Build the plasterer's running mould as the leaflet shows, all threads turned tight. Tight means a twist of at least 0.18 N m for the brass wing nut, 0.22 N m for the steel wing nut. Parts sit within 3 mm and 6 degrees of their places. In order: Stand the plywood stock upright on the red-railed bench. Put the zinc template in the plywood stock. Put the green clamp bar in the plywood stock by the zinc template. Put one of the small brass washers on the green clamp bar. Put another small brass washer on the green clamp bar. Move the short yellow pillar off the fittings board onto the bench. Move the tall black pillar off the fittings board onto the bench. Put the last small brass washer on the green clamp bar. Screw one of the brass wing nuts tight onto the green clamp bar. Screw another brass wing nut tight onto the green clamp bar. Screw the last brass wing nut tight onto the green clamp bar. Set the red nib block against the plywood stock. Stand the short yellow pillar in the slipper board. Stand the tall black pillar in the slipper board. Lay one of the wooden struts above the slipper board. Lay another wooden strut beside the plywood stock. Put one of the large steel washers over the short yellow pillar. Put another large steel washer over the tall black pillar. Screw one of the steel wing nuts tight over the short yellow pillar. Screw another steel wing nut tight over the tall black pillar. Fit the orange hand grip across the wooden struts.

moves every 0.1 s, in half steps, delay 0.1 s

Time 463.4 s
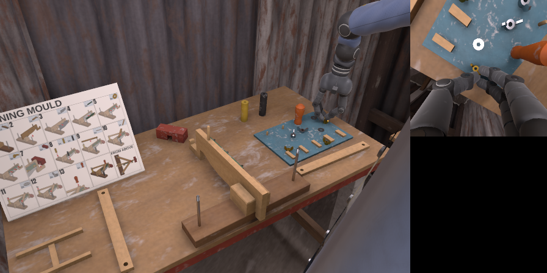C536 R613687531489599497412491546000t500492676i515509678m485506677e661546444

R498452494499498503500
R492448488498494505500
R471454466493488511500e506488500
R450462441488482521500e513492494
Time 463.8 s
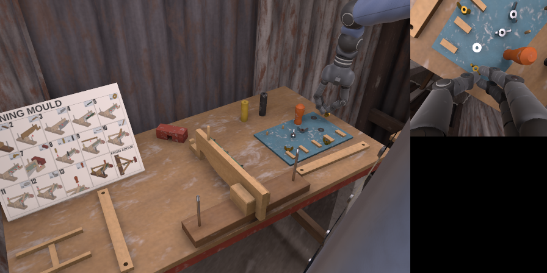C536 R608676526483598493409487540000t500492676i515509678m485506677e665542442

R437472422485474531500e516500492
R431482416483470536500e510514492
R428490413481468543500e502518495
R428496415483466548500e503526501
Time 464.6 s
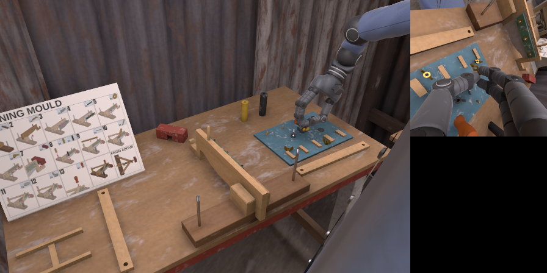C536 R578673493440569460422438508000t500492676i515509678m485506677e671549438

R425502424493476560500
R427502430494480555500e482556502
R430502433497484552500e484556503
R433502441498488549500e485562499
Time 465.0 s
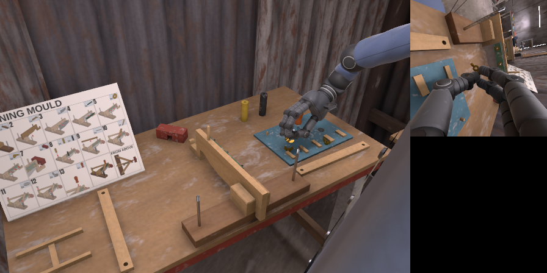C536 R561672479426540447452412500000t500492676i515509678m485506677e669559438

R435502442497492546500i500494498e486570496
R431502441499494545500e482576496
R426502439499494547500e475586494
R424502439500496542500e473598488
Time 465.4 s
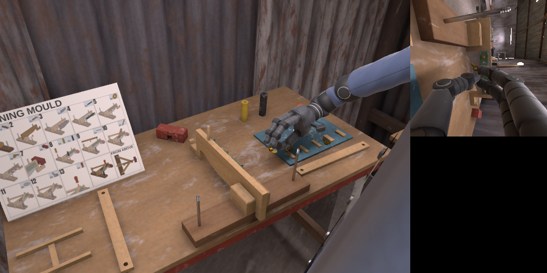C536 R546672467421515441483401499000t500492676i515508678m485506677e665572438

R425502441499500539500e475604481
R432502449498502530500e476592481
R443500458498500520500e478568486
R458498470499500511500
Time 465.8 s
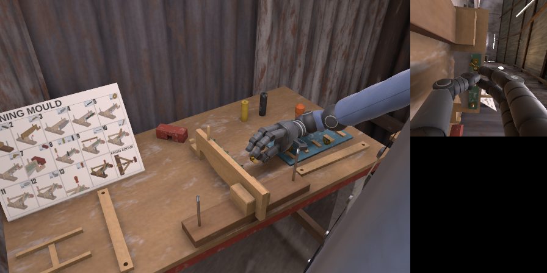C536 R530673456420496440505400499000t500492676i515508678m485506677e660587436

R480498484
hold
R499498498500502500500
hold
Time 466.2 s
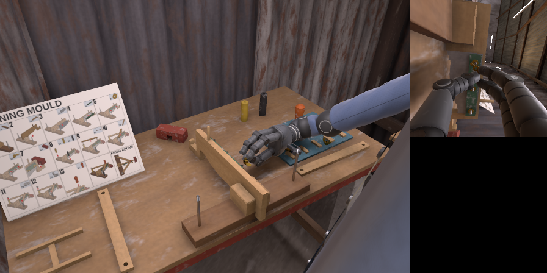C536 R529673455420496440506400499000t500492676i515508678m485506677e659589436

hold
hold
hold
hold
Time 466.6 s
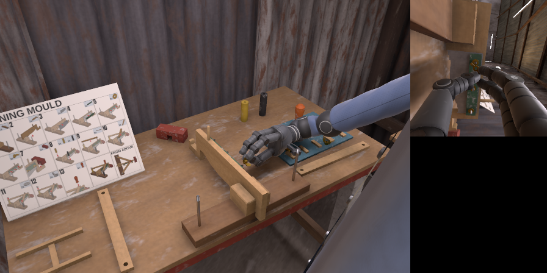C536 R529673455420496441506400499000t500492676i515508678m485506677e659590436

hold
hold
hold
hold
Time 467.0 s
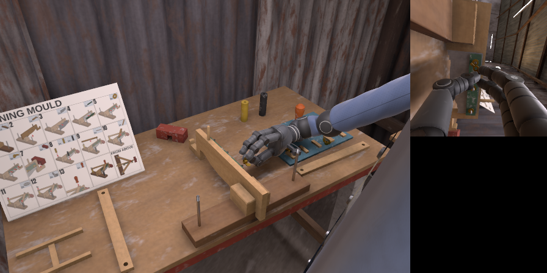C536 R529673455420495441506400499000t500492676i515508678m485506677e659589436

hold
Rt500503499i500493497m500498499
hold
hold
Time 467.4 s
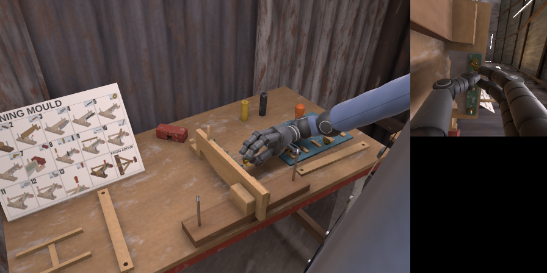C536 R529673455420496441506400499000t500492676i515508678m485506676e659589436

R499496496
hold
hold
hold
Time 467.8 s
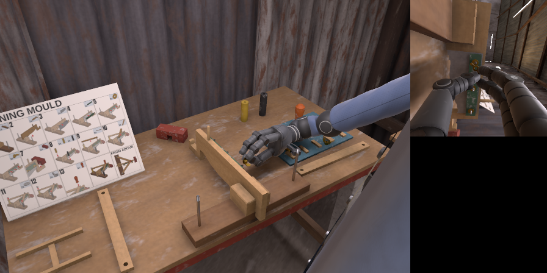C536 R529673455420496441506400499000t500492676i515508678m485506676e659589436

hold
hold
hold
hold
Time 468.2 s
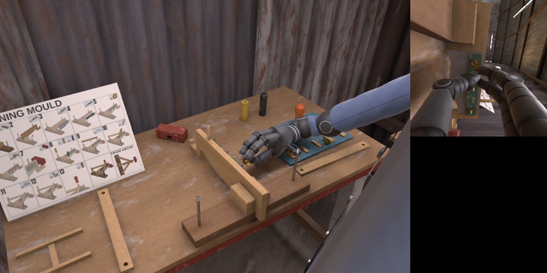C536 R529673455420496441506400499000t500492676i515508678m485506676e659589436

hold
R499496485
R498498477502500499500
R495498480
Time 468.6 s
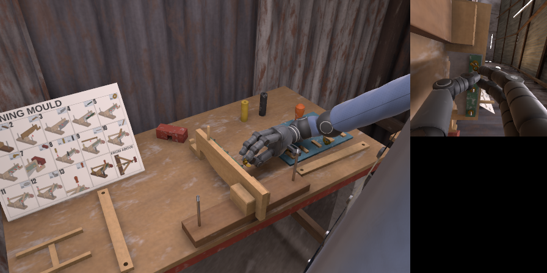C536 R529673453420496441506400499000t500492676i515508678m485506676e660589436

R490496489
R489498491
R489498491
R493498492
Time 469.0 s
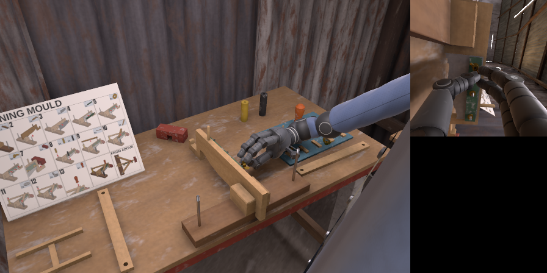C536 R527673452420496440506400499000t500492676i515508678m485506676e660589436

R496498495
R498498494
R498496494
R498494494
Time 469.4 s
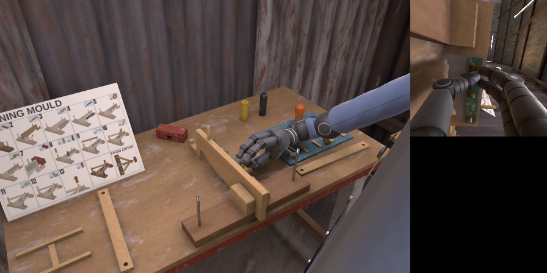C536 R526673451420496441506400499000t500492676i515508678m485506676e659589436

R497494497
R495494498
R495496498
R495498498
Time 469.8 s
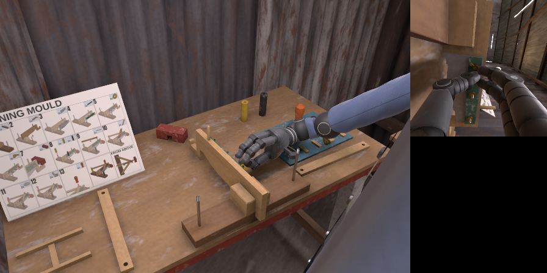C536 R525673451420496440506400499000t500491676i515508678m485506676e659589436

hold
R497500497
R496500495
R496498495
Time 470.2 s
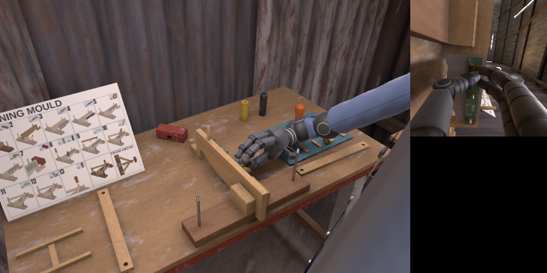C536 R525673451420496440506400499000t500492676i515508678m485506676e659589436

R495496493
hold
hold
hold
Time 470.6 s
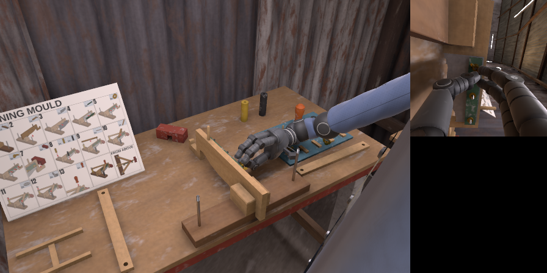C536 R525673451420496440506400499000t500492676i515508677m485506676e659589436

Rt500503499i500495498
Rt500501500i500498499m500499500
Rt500499500i500501500m500501500
Rt500498500i500502500m500502500
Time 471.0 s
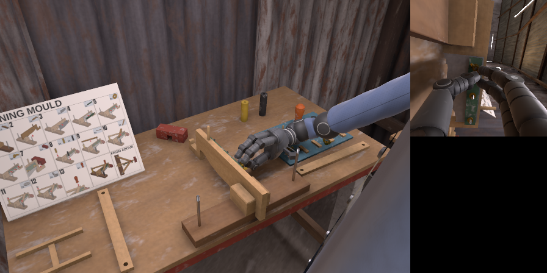C536 R525673451420496440506400499000t500491676i515509678m485506677e659589436

Rt500496500i500503500m500504500
Rt500495500i500504500m500505500
Rt500485500i500513500m500513501
Rt500484500i500511500m500512501
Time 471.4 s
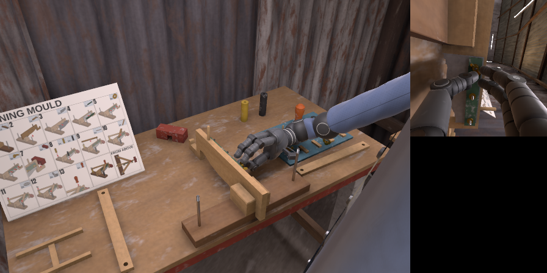C536 R524673450420496440506400499006t500484676i515514678m485512677e659589436

Rt500489500m500510501
Rt500498501
R501498496
R509500484501500497500
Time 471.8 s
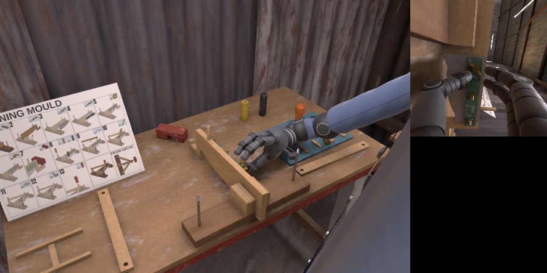C536 R525673450420496440506400499024t500475677i515522678m485522678e659589436

R517500471502502495500t500501500
R521488463504502494500
R522476461506502492500
R513464470506502492500
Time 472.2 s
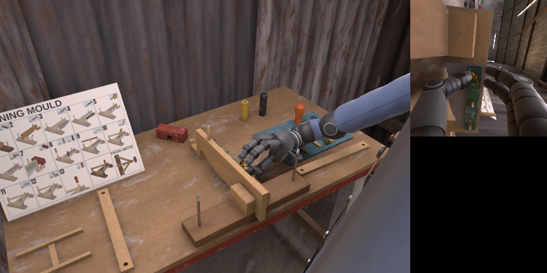C536 R529671443419502442500400496025t500474677i515522678m485522678e665582435

R502458487504502494500
R493458505502500495500t500503499
R485462518501500497500e495478510
R481476530e483494512
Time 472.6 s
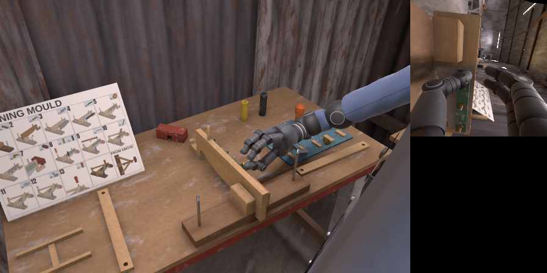C536 R527663445418506443497400494024t500476677i515522678m485522678e668575436

R478494535t500503499
R481514530t500501500
R484530520
R494536506t500497501
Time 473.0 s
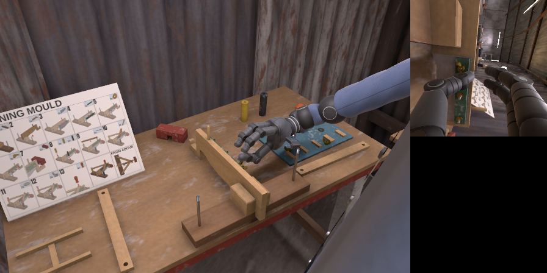C536 R524667451418505443498400494020t500480675i515522678m485522678e663578438

R501538491
R510530475t500495501
R517518464
R520500461t500495501
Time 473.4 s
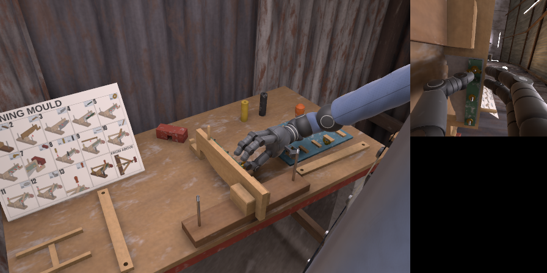C536 R526673447418505443498400494023t500476676i515522678m485522678e663581437

R520482461t500497501
R514466472
R506458485t500502500
R496458501
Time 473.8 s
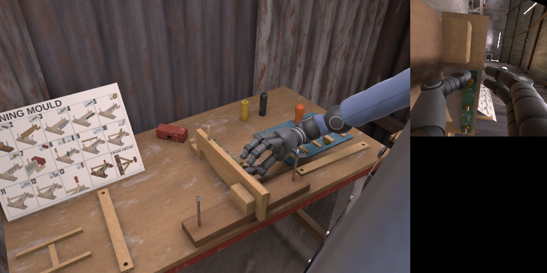C536 R529668442418505443498400494028t500471678i515522678m485522678e668577435

R487462517t500504499
R481476530t500505499
R478492533t500505499
R481512530
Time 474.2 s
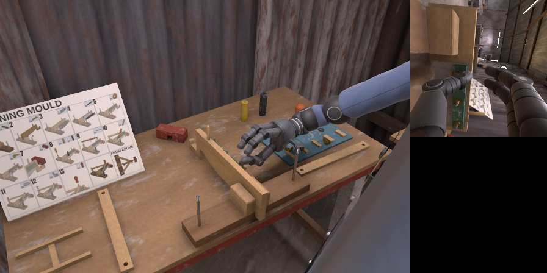C536 R526663448418505443498400494022t500477676i515522678m485522678e667576436

R484528522t500501500e465522514
R493538509e472522510
R499538492t500497501e484526501
R510532475t500496501e498520494
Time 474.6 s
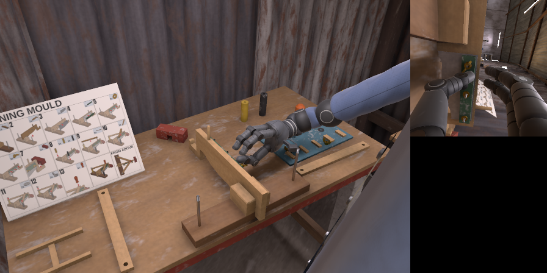C536 R524670450418505443498400494019t500480676i515522678m485522678e661580438

R517522464t500495501e511512490
R522502461
R520484461t500497501
R516468471
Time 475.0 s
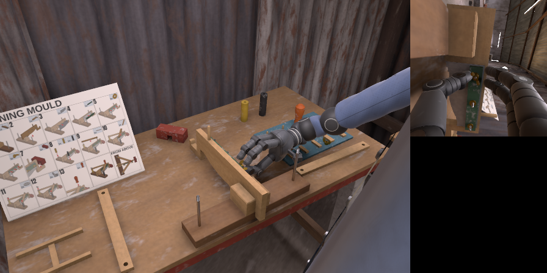C536 R528672443418505443498400494026t500474677i515522678m485522678e665579436

R505458484
R496456501t500503499
R487462517
R482476527t500504498
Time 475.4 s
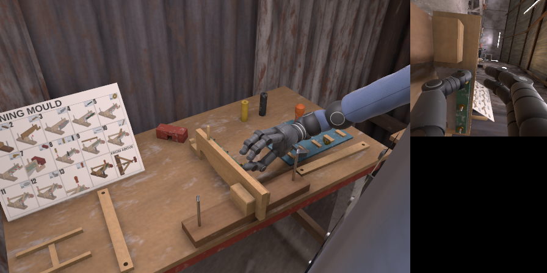C536 R527664443418505443497400494027t500473677i515522678m485522678e668575436

R478492533t500504499
R479510532t500503499
R483524525
R493536509
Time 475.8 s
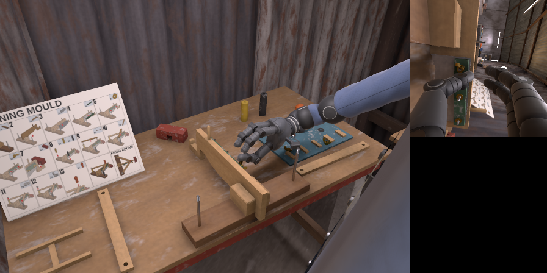C536 R524666450418505443498400494020t500479675i515522678m485522678e663578438

R500540494t500498501
R509534478t500496501
R516522467t500496502
R520504459t500496501e516494492
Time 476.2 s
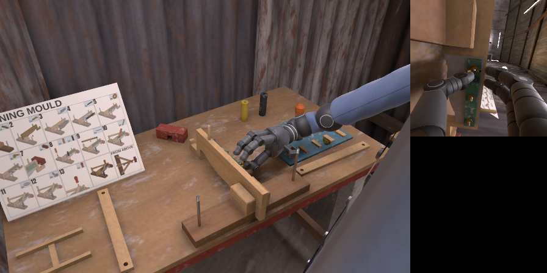C536 R525673447418505443498400494022t500477676i515522678m485522678e663582437

R520484461t500497501
R516468471
R509460482
R498456501t500502500
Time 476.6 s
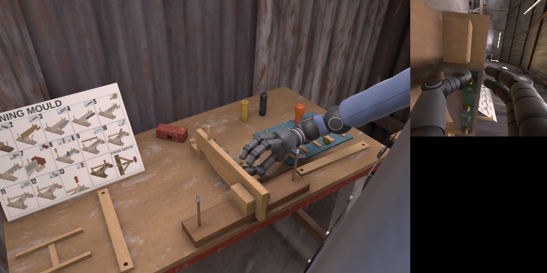C536 R528668442418505443498400494027t500472678i515522678m485522678e668577435

R488460515t500504499
R481474525
R478490533t500504499
R478510533t500503499
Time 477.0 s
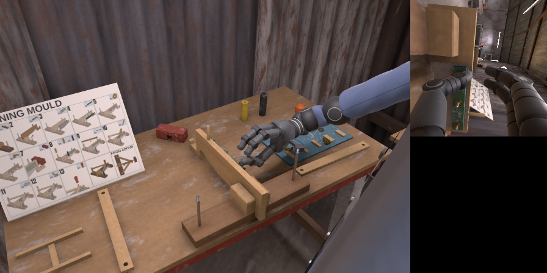C536 R525663448418505443498400494022t500478676i515522678m485522678e667576436

R483524523t500501500
R491536510
R501540496t500497501
R509532478
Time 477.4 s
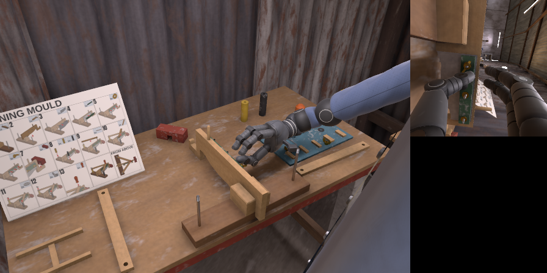C536 R523670450418505443498400494020t500480676i515522678m485522678e662581438

R518522466t500495501e505504496
R519504464e513492495
R515490469t500497501e518494492
R507486483
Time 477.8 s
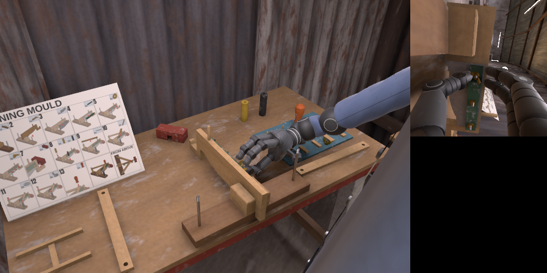C536 R527673444418505443498400494026t500474677i515522678m485522678e664580437

R501492497
R505498509
R513500514508500504500i500497500m500496500
R516504516539500527500t500502499i500496500
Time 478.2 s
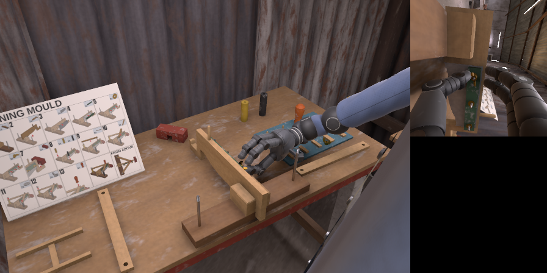C536 R528672446418506443499400492025t500474677i515522678m485522678e665579436

R513504513570498550500m500496500
R502502506589496562500t500502499i500501500m500501500e477496514
R494496500592496564500t500502499i500501500m500501500
R495492498592496564500t500503500i500498500m500498500
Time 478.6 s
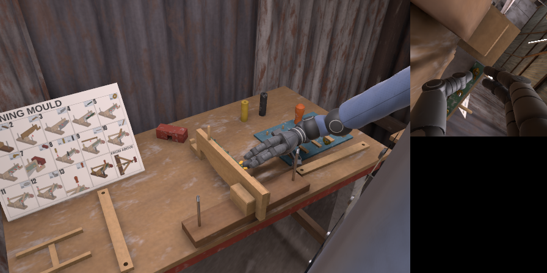C536 R529673448417505444541437434021t500476676i515520678m485520678e662577439

R501490497592498564500t500504500e480484515
R503490497592498564500t500504500e478484516
R502490493591496562500t500499500i500501500m500501500
R506492485590496560500t500499500i500500501m500499500
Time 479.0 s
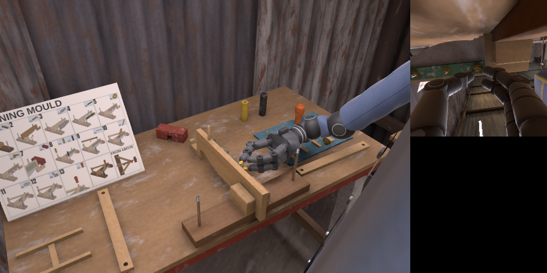C536 R530672447416505445555515418017t500478676i515518678m485518678e657572442

R510494480589496560500t500502500i500499500
R507502489589496560500t500501500i500499500m500499500
R497514503588498559500t500501500e462518513
R493512505557498537500t500502500i500499500e466516512
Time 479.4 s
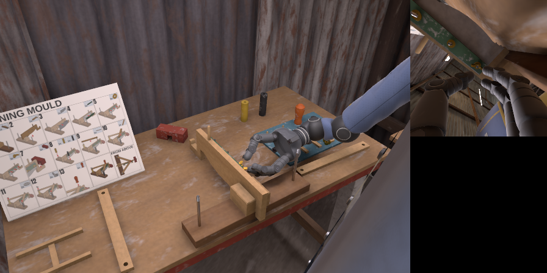C536 R531673447416505446538576447015t500480676i515517678m485517678e652570445

R496502499520498514500t500501500
R499496496503500503500
R501496496t500501500
hold
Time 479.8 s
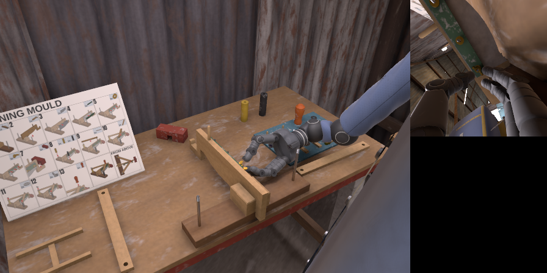C536 R531674447416505446534582454013t500481676i515516678m485517678e651570446

R499496496497500499500
R492496494489500491500
R484494491478500486500e515520488
R483494489483500489500e517520488
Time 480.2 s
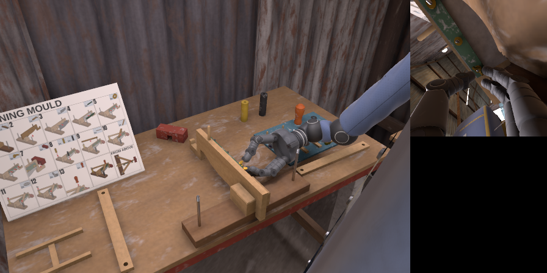C536 R529674446416504446538576448012t500482676i515516678m485517678e652571445

R490496489492500494500e514514491
R492494494472502480500e519516487
R494494500442504461500
R496494501425504450500
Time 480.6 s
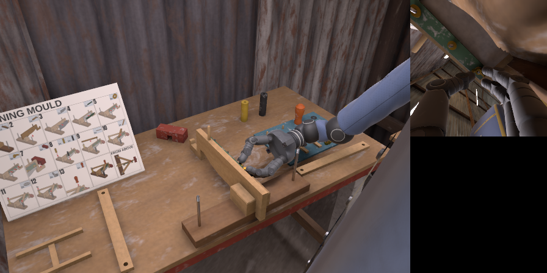C536 R527673446416504446549547427012t500482676i515517678m485517678e656574443

R496494501421504449500
R497494503420504447500
R497496503420504447500
R494498502423504448500e509522489
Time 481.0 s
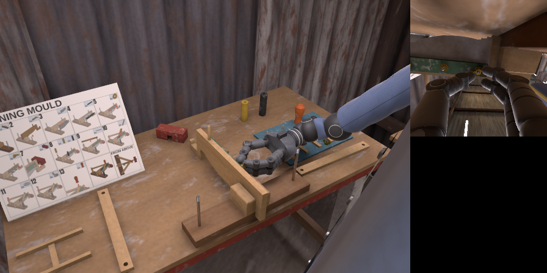C536 R526673447416504446553487416013t500481676i515517678m485517678e661577439

R496498501423504448500t500501500
R496498501420504447500
R497500503420504447500
R496502501420502447500t500502500
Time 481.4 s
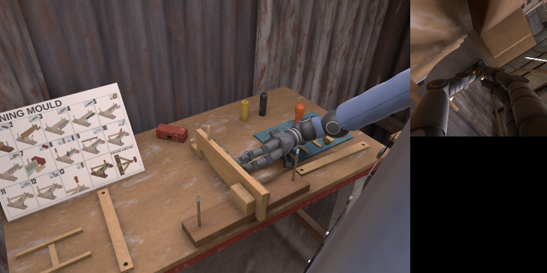C536 R526673448416505446529420448013t500481677i515516678m485517678e664581436

R498502501421502449500e503522490
R498502501420504447500
R497502499422504446500
R499504498422504446500
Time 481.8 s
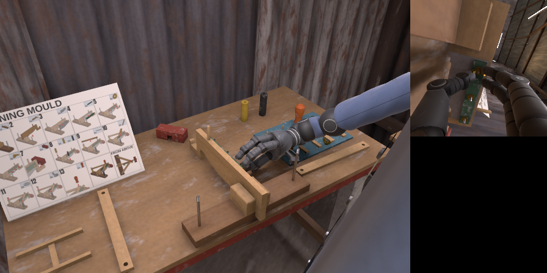C536 R525675448416505446493400503013t500481677i515517678m485517678e665585434

R501504497420504447500
R501504496420504447500
R501502496424504450500t500503499e503520490
R501500496450502466500i500499500
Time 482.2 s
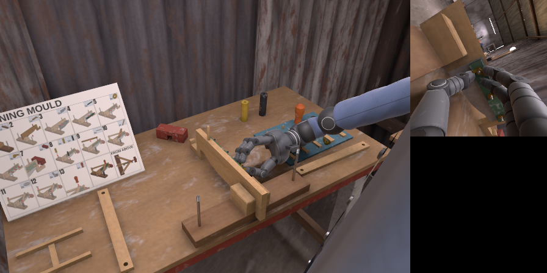C536 R526676448416504446461425554014t500481677i515518678m485517678e667590431

R499498498480500486500
Rt500504498i500498500
hold
R499496498500500500500t500502498i500499500m500502500
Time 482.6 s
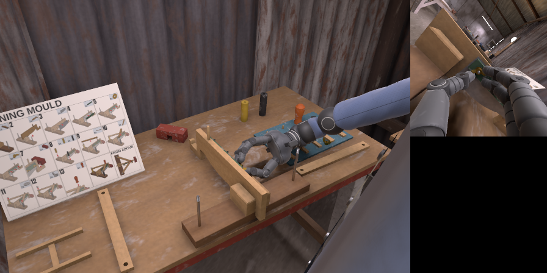C536 R525676448416504446460428556014t500481677i515518678m485517678e667590431

R499496498519500512500
R502494499541498526500i500500499
R513494508535498522500
R529496516515500507500t500504500i500497500m500497501
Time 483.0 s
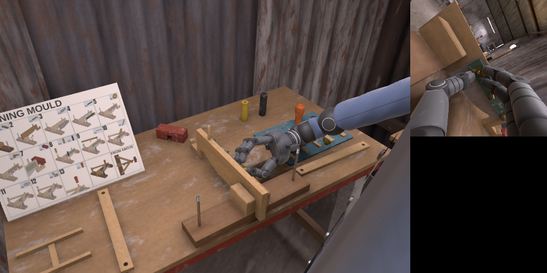C536 R527676450416505446471412538013t500482676i515517678m485518678e667589432

R545494525511498494500t500499500i500499500m500499500
R549492532516496486500t500499500
R542492536525494481500t500500501m500499499
R535492533530492477500t500501500e500434519
